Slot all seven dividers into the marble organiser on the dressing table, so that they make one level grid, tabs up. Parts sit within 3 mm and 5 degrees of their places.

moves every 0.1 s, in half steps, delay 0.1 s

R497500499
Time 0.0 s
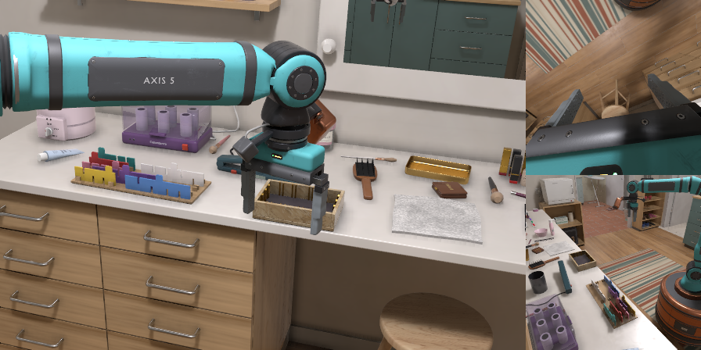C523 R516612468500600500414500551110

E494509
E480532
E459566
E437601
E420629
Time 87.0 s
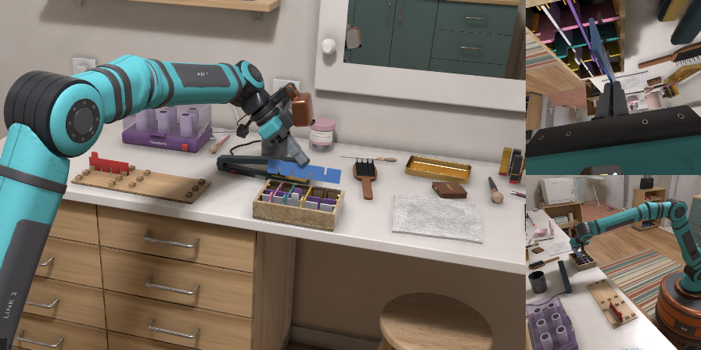C523 R534639592565574484524500597003

hold
hold
hold
hold
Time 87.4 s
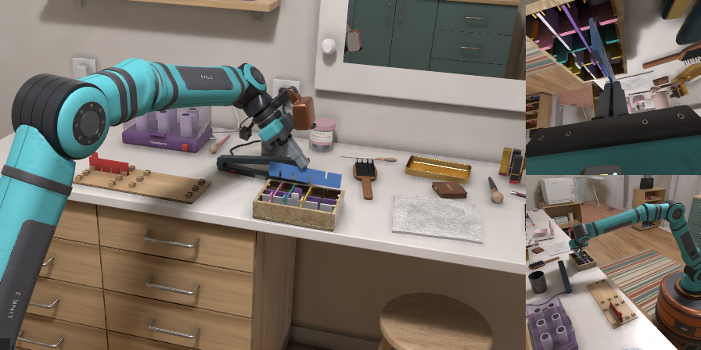C523 R534641591564574481527500596003

R498506499
R498512499502500499500
R496520499
R496524499
R496524499
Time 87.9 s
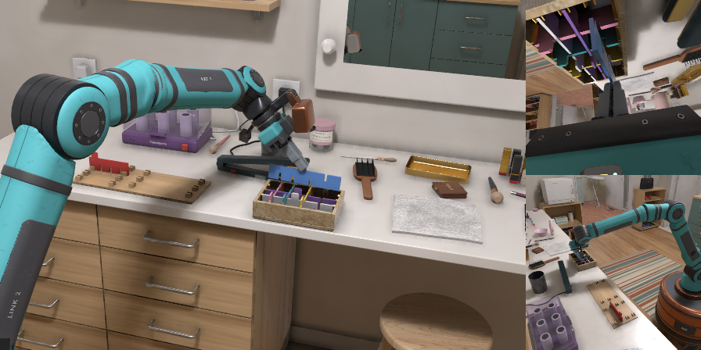C523 R534643591564574482527500596003

R498522499
R498516499
R499512498
R501508498
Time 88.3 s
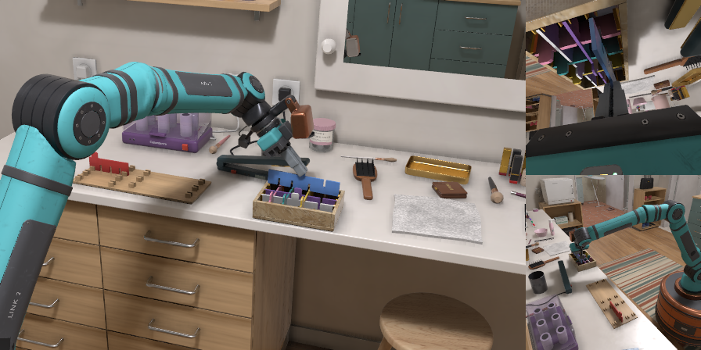C523 R534646592564574482527500596003

R503506497
R503504497
R501504498
R499508498
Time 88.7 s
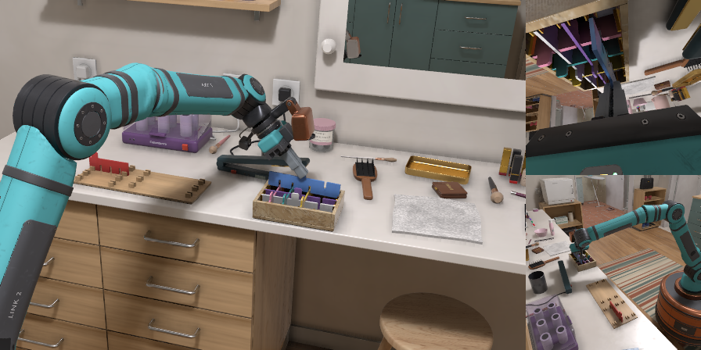C523 R534647591564575482527500596003

R499512498
R499512498
hold
hold
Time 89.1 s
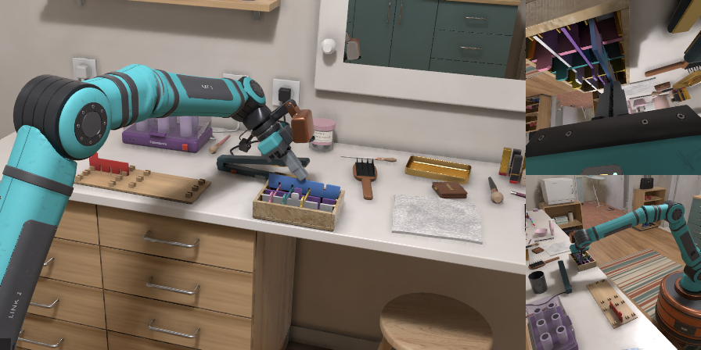C523 R534649591564575482527500596003

hold
R498506499499500496500
R498512499498500494500
R496520499498500492500
R496526501498500494500
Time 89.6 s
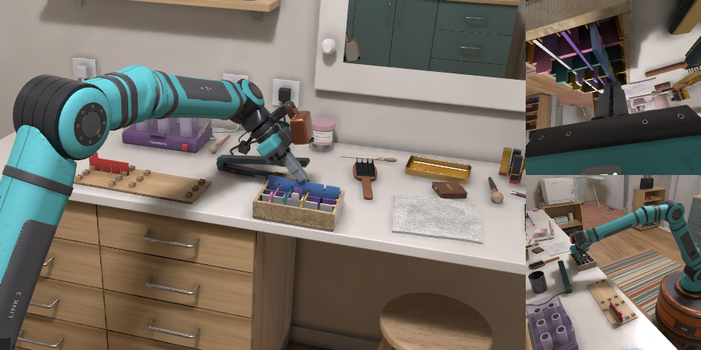C523 R534650591566573482527500596003

R498528499
R498528499
R499524498
R498518499
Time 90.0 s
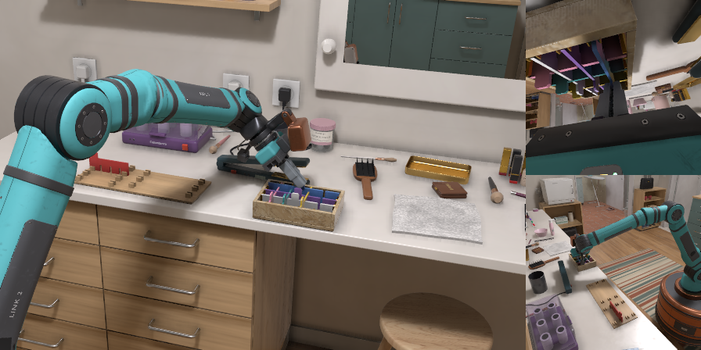C523 R534654591567572481527500596003

hold
R498506499500500500511
hold
hold
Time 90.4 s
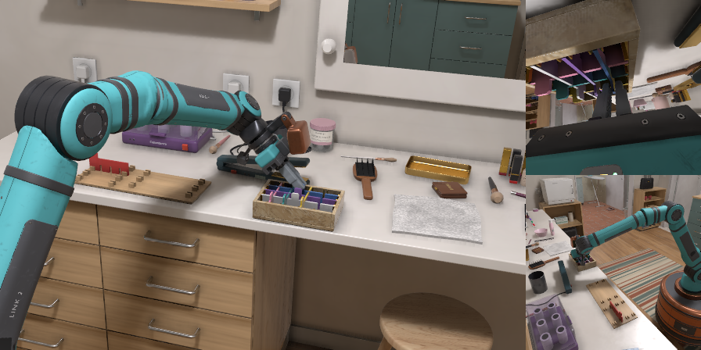C523 R534656592567572481527500596014

hold
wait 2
R499490498
R499478498
R494458502
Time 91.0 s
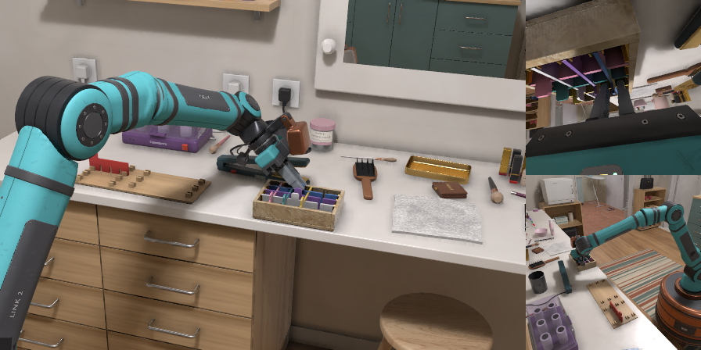C523 R534655592567572481527500596014

R485444504
R463444510
R440454515
R411472523
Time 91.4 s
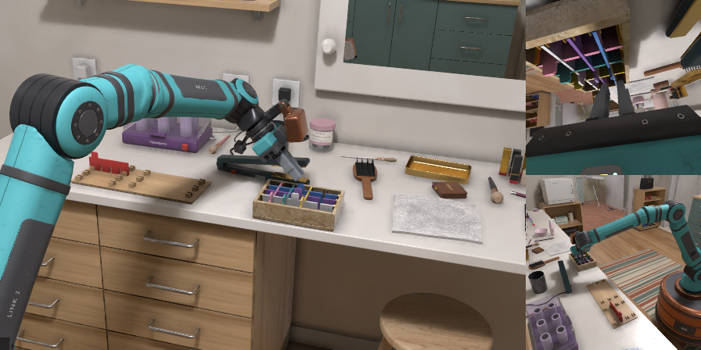C523 R529646593567572481527500596014

R386488530
R367496538
R358498540
R354500541500502500500
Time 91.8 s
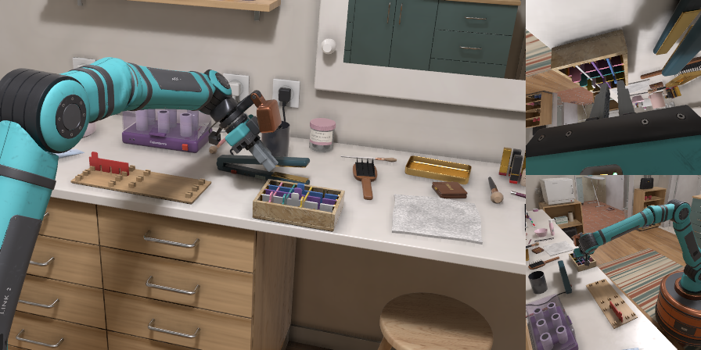C523 R510645599567572481527500596014

R352502542
R352502542
R352500543
R352500541
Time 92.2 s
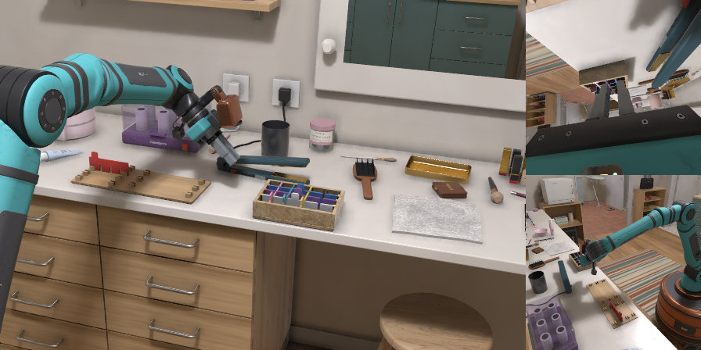C523 R487645605567571481528500596014

R352500543
R352502541500502500500
R352502541
R352502541
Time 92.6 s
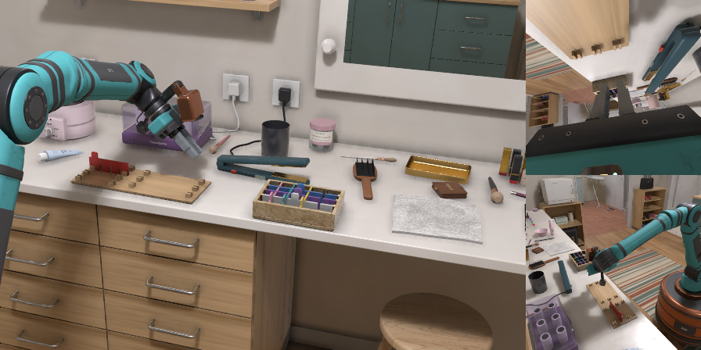C523 R463645613567571480529500596014

R352500542
R352500542
R353500540
R353502540
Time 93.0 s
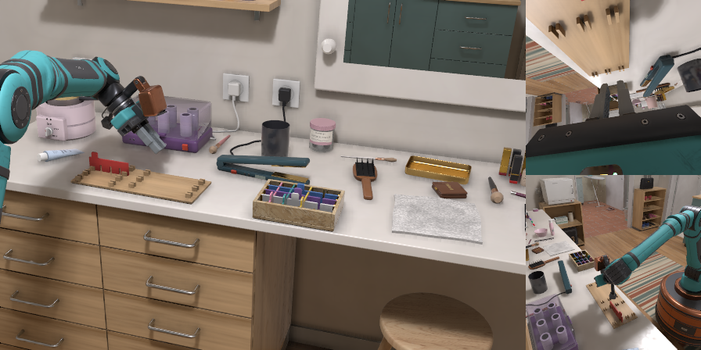C523 R442645619568571480529500596014

R353500540
R356500541
R360500540
R375500535
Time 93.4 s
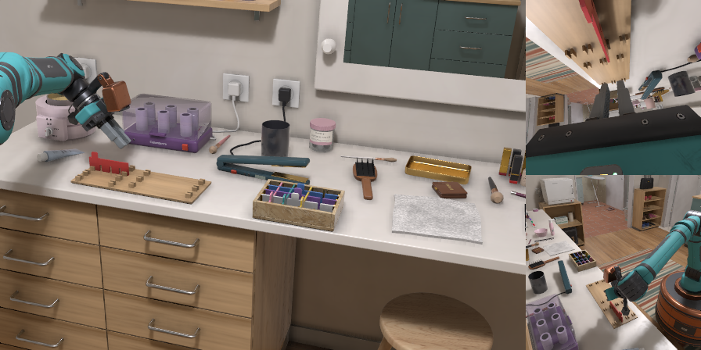C523 R416645626567571480529500596014

R393502528
R424504519500502500500
R450508513
R475508506
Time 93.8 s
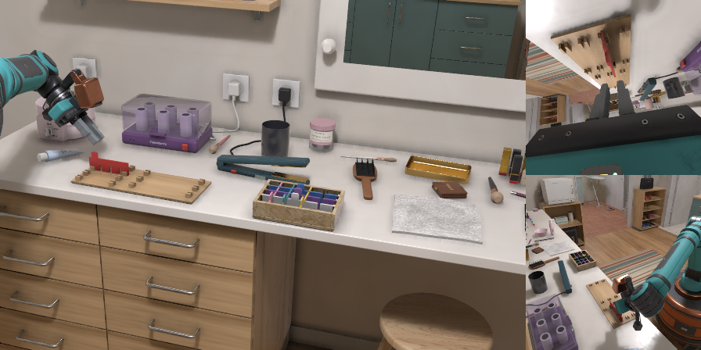C523 R401645631567571479529500596014

R490508501
hold
hold
hold
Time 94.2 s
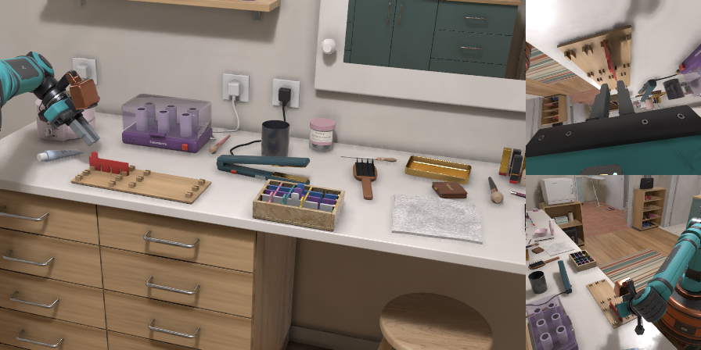C523 R400646631567571479529500596014

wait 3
R501498497
hold
hold
R501506497
R501512497
R503524497
R503530497
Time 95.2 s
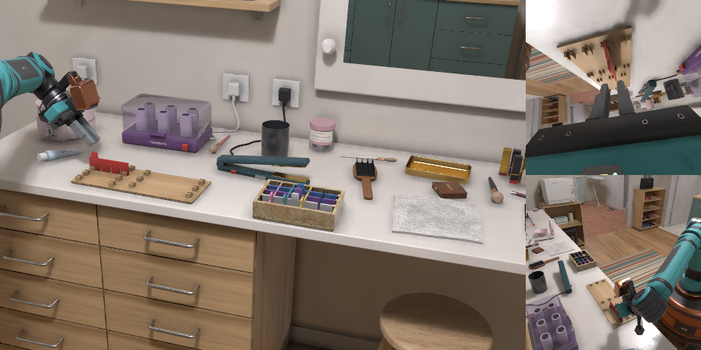C523 R400647631567571479529500596014

R503536497
R501536497
R499532498
R499524498501498502500
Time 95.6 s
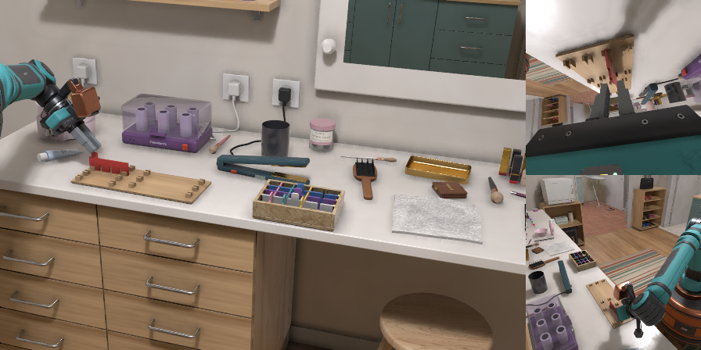C523 R401652631567571479530500596014

R499516498
hold
hold
hold
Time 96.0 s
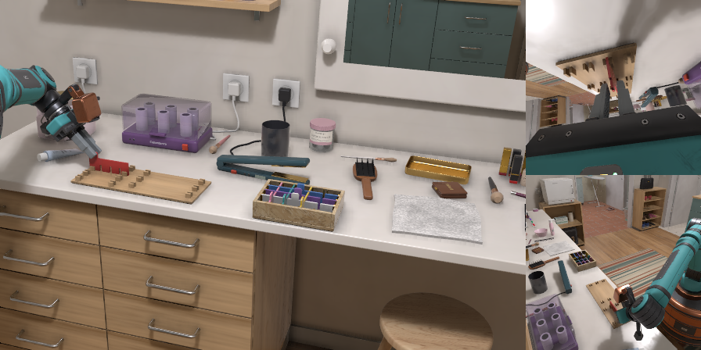C523 R400655631567571480529500596014

R501500498500500500486
hold
hold
hold
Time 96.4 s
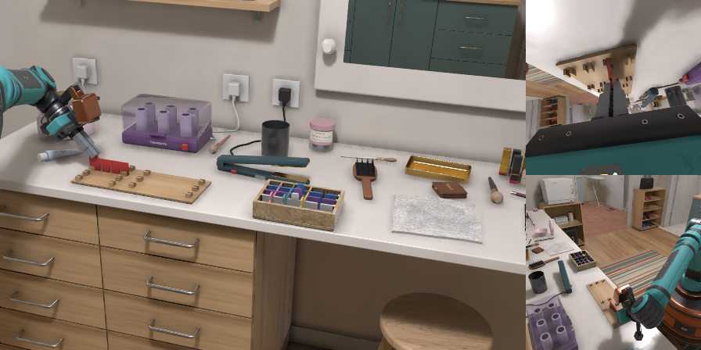C523 R401655631567572480529500596003

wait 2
R499490498
R499476498
R499450498
R503426495
R508414493
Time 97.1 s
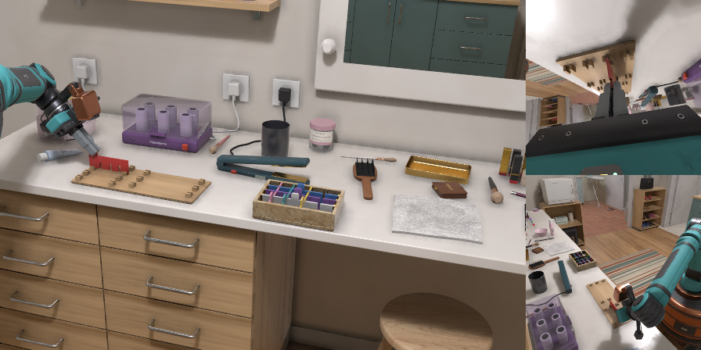C523 R400653631567571480529500596003

R520416490502496499500
R540436482502492499500
R565458472502486499500
R592480459500480500500
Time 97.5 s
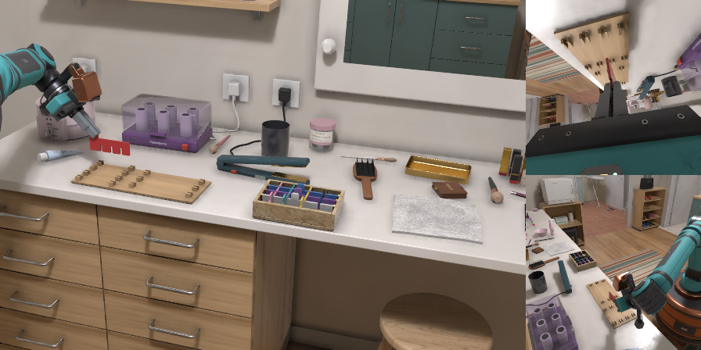C523 R404639630567572482526499596003

R615492451500474500500
R631496445500468502500
R637498442500462502500
R641498442500456502500
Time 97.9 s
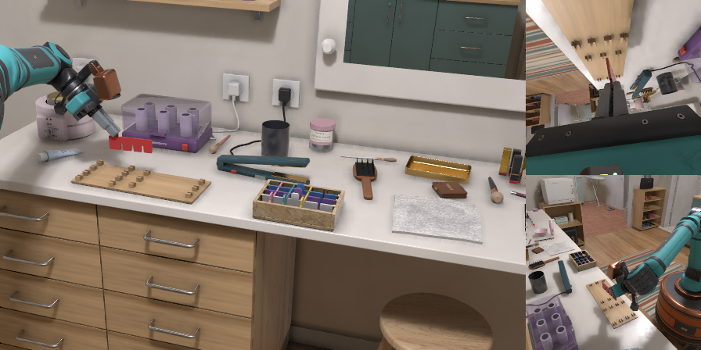C523 R422637623569572491513500599003

R641500442500452502500
R640500442502450502500
R640500444502448502500
R638500443502448502500
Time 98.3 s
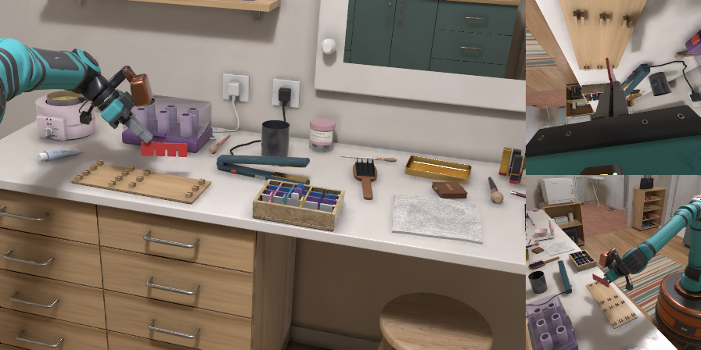C523 R441637615568573506490500600003

R639500444500448502500
R637500443500448500500
R638498442500448500500
R638498441502448501500
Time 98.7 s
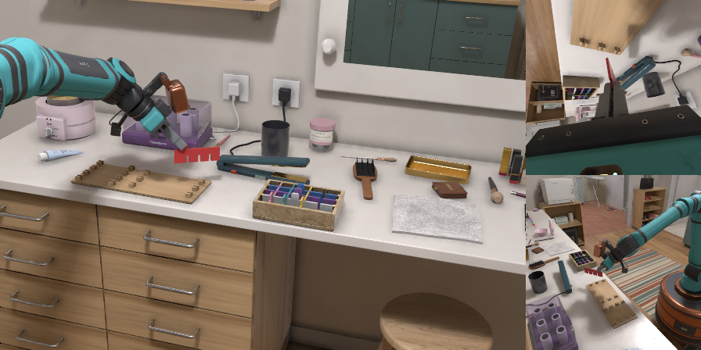C523 R463638607563574525463500593003

R638498441501450503500
R636498441501450503500
R634500441499450502500
R628498443500452500500
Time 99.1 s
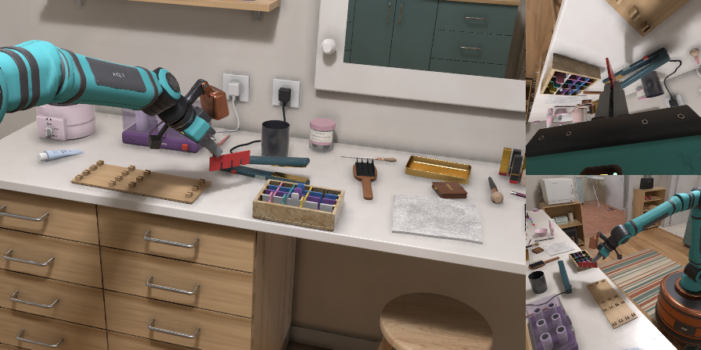C523 R485638598552574542438499579003

R625500446500452500500
R621500447500454500500
R619500446499456498500
R623500443499458498500
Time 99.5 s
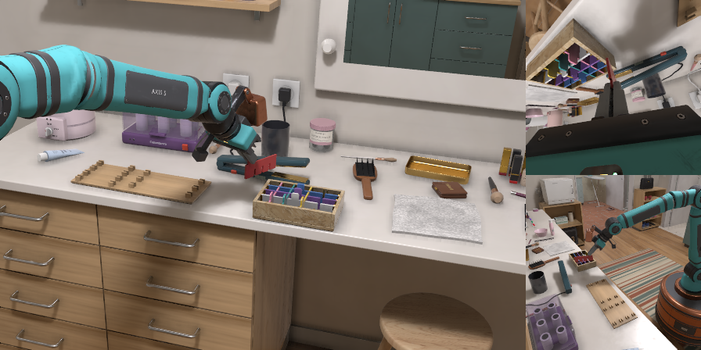C523 R505638589539575553420499560003

R625498442499460498500
R626500443500464500500
R620502446500468500500
R601504453500474500500
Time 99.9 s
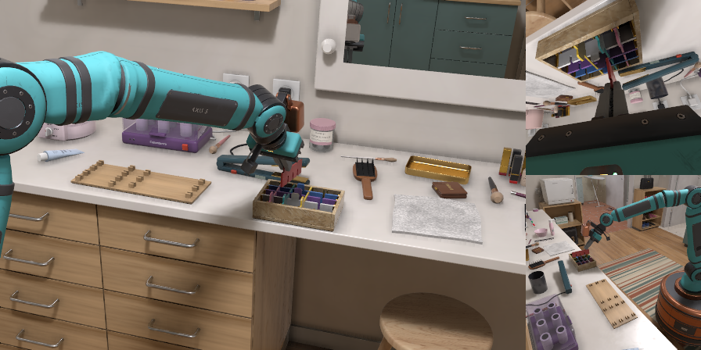C523 R528638579525575561408499539003

R580508462500480500500
R554512473500486500500
R531512486
R512510492
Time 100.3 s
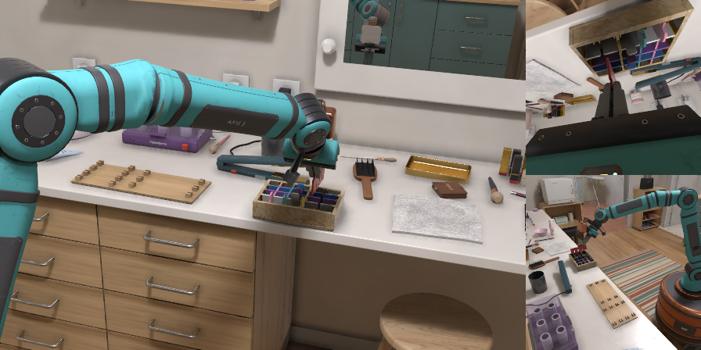C523 R541639573518575563404499528003

R501504498
R498502499
hold
hold
hold
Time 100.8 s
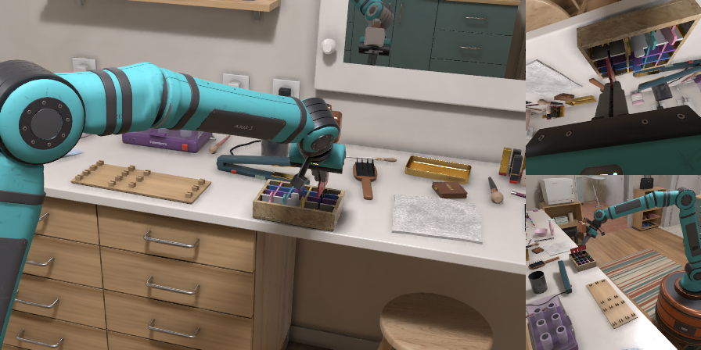C523 R542640573517576563404499527003

hold
R494500502
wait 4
R498506499
R497510497
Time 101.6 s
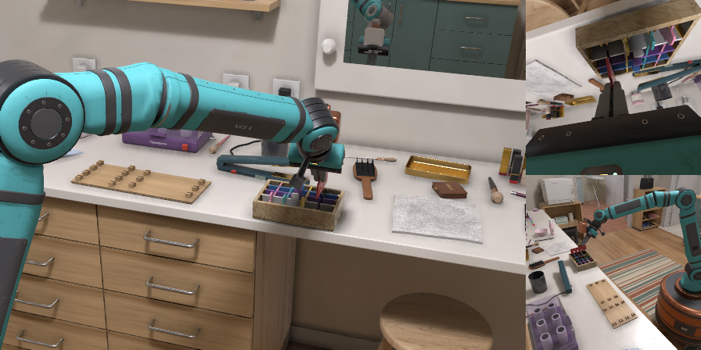C523 R542640573517576563404499527003

R497518497
R496522495
R497524497
R497522497
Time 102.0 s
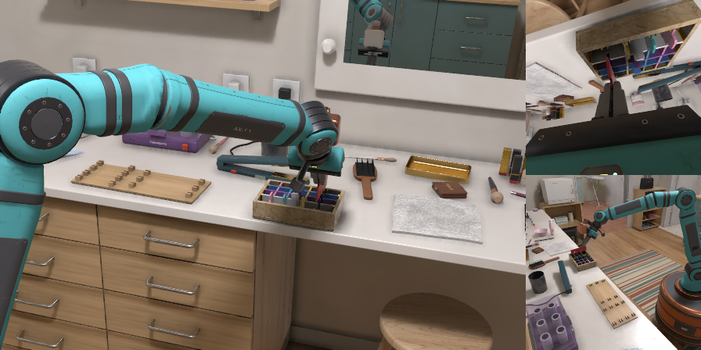C523 R541643573517576563404499527003

R498516499
R498512499
R498508501
R499506502
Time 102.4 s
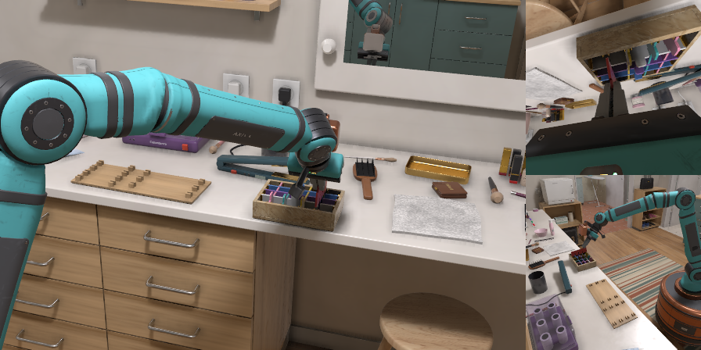C523 R541645572517576563404499527003

R499506502
R499506502
R498510501
R498512499
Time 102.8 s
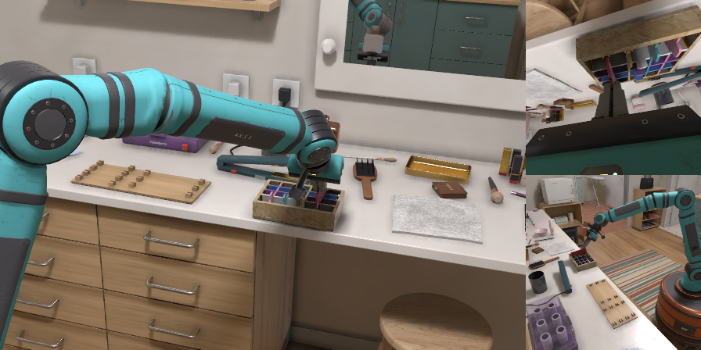C523 R541646573517576563404499527003

R498512499
hold
R498504499502500499500
hold
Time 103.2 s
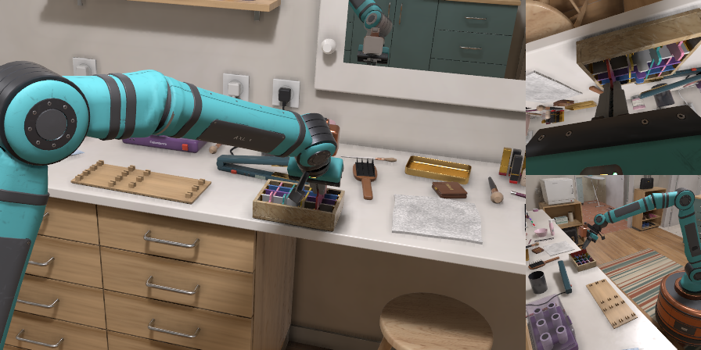C523 R542648573517576563404499527003

hold
hold
R498506499504500499500
R497512497506500498500
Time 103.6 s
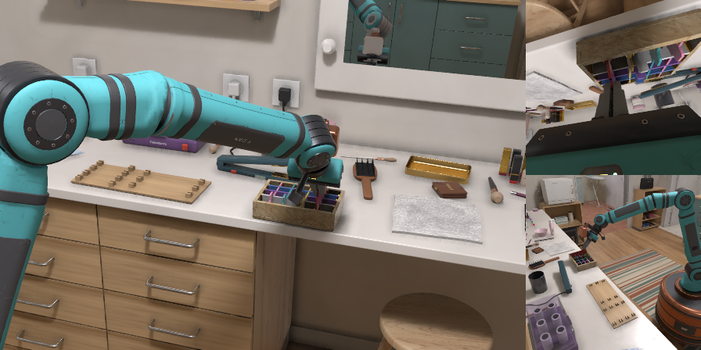C523 R541648573518575564404499527003

R497522497510500497500
R496526495510500497500
R497530497
R497528497
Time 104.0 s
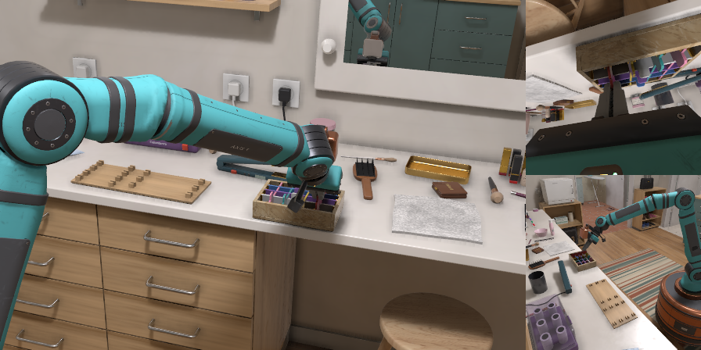C523 R541651572519572567404499527003

R498524499
R498520499
hold
R498506499500500500511
